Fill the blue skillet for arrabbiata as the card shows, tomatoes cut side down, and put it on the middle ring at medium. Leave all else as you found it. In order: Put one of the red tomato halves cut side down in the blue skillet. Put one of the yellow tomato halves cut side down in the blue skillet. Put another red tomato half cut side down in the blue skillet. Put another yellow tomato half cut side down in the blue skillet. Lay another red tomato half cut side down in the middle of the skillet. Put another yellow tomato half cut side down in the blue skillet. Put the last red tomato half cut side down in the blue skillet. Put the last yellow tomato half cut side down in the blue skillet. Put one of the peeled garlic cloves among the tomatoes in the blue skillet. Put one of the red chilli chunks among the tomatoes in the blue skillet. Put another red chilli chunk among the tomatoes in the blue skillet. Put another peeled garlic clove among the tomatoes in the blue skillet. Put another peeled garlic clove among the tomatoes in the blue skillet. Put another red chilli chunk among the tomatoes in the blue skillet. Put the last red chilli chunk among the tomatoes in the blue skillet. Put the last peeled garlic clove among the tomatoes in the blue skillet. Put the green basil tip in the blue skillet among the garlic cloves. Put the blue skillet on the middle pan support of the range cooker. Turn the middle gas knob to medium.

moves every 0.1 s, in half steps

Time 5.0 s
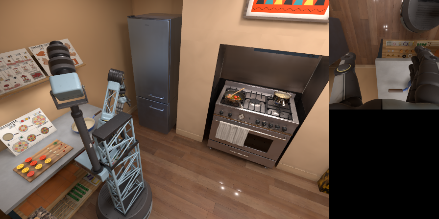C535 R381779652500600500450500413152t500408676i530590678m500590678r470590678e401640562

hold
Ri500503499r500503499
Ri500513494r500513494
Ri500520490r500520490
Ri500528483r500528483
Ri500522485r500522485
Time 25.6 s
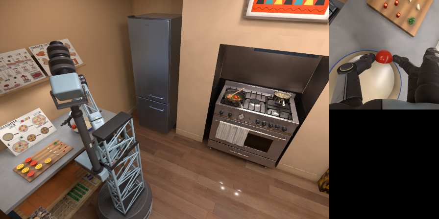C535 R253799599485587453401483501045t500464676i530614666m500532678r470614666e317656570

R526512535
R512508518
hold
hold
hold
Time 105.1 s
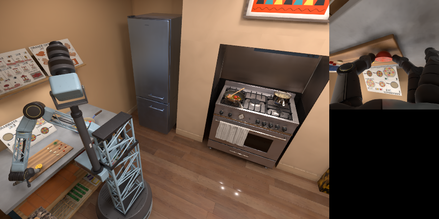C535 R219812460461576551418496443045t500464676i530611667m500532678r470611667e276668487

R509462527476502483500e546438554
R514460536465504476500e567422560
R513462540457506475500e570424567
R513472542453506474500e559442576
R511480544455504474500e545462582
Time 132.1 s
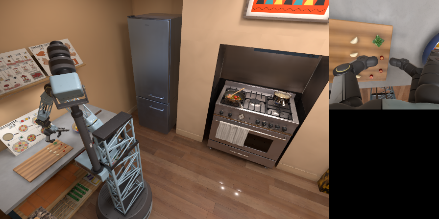C535 R228801551499599514542488590027t500473658i530622659m500523660r470624657e302645523

R434520428499584492500t500501500i500503497m500501500r500500499
R432522427497588492500t500501500m500501500
R440522432497580494500i500503497r500501499
R456516450497558496500i500503497r500503497
R475510473496534498500r500503497e476522497
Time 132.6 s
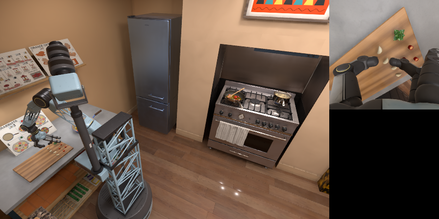C535 R212807533514599506591484539026t500474658i530618663m500523660r470621660e284658510

R491504491498514500500i500503497r500505496
Rr500503497
Ri500503497
Rr500504496
Rr500503497
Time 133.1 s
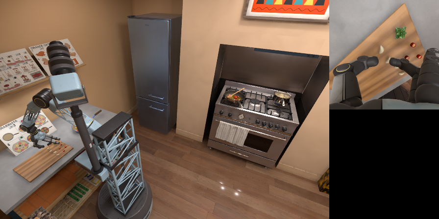C535 R211807532515599505592484536026t500474658i530616664m500523660r470620661e283659511

hold
hold
R499514506500498500500i500506495r500503497
R497528512500494500500
R497546512500494500500r500503497
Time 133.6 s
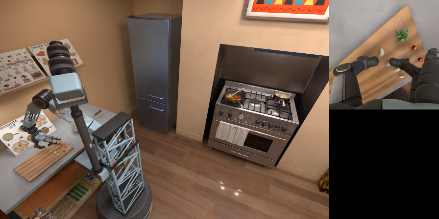C535 R211811534515599506591484538026t500474658i530618663m500523660r470618663e282661511

R497550510500496500500i500505496r500507494
R500540504i500505496r500507494
R500524502i500505496r500508493
R502510500500500502500i500504496r500503497
hold
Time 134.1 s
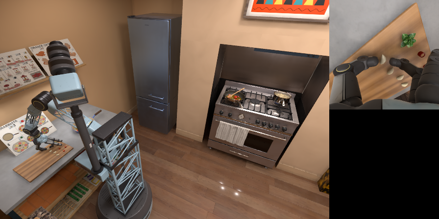C535 R211819535514599506591484539026t500474658i530623659m500523660r470625657e277666512

Ri500503497
Rt500502500i500503497m500499500
Rt500505500m500495500
hold
Rt500504500m500495500
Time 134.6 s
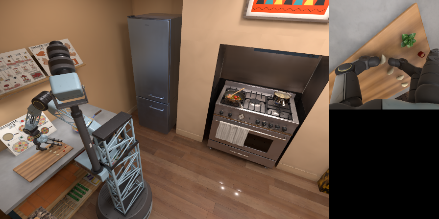C535 R210819535514599506591485539019t500477658i530621660m500520660r470625657e278665512

Rt500503500m500495500
Rt500503500m500496500
Rt500503500m500495500
Rt500504500m500495501
Rt500504500
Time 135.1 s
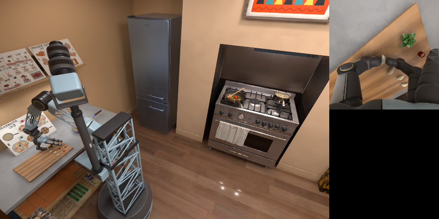C535 R210819535514599506591485539008t500482658i530621661m500513660r470625657e278665512

Rt500504500m500495500
Rt500500499i500503497m500498498r500499501
Ri500501499r500496504
Ri500501499r500494505
Ri500501499
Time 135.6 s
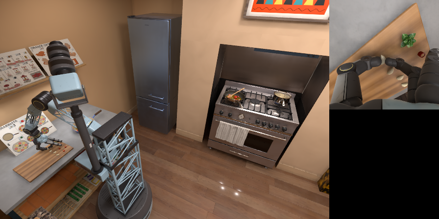C535 R210819535514599506591485539007t500481658i530619662m500512660r470620661e278665512

R500500500
Rt500502500i500501499r500497502
hold
hold
R500498500
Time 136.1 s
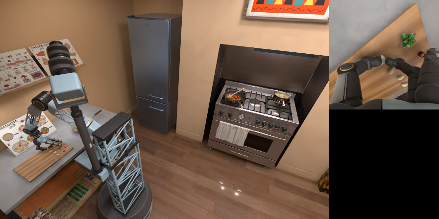C535 R210819534514599506591485539007t500482658i530616664m500512660r470617663e278665512

R502494502
R505484509500502500500
R516476520500504500500
R535474546500510498500
R554474571500516496500
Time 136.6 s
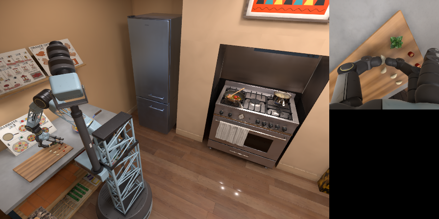C535 R214814539515599505592484536007t500482658i530616664m500512660r470616663e281662514

R568480591500520496500e531474542
R573484597500522496500e532476548
R573486599500522496500e529482546
R573488597500522496500e525486543
R573490597502522496500e525488543
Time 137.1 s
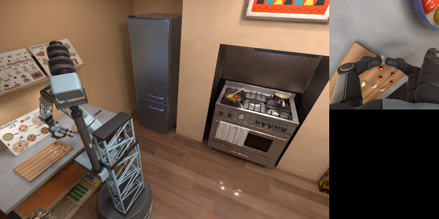C535 R232810564518598503597482518007t500482658i530616664m500512660r470616663e289656525

R575492598502522496500
R573492599500522496500
R573492599501522494500
R573494599501520494500
R573496597500520496500
